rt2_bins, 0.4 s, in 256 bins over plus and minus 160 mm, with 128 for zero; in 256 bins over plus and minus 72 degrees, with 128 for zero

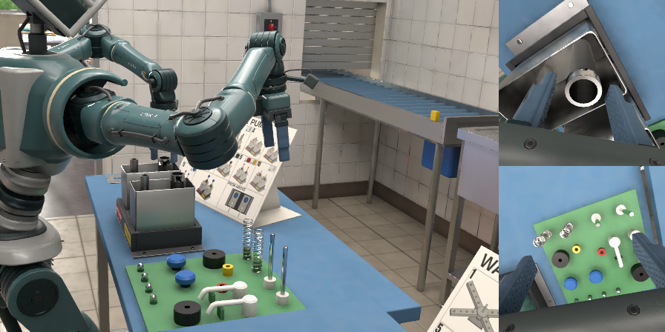R 361 -415 316, 14 -6 -99, -44 -90 -1, 101. L 378 48 184, 1 -1 -100, 42 -91 2, 53. Base. Camera -458 -1290 623, 62 73 -28, 77 -64 4

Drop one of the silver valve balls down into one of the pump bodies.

0 128 128 128 128 128 128 21 128 150 172 129 127 128 133 128 128 128
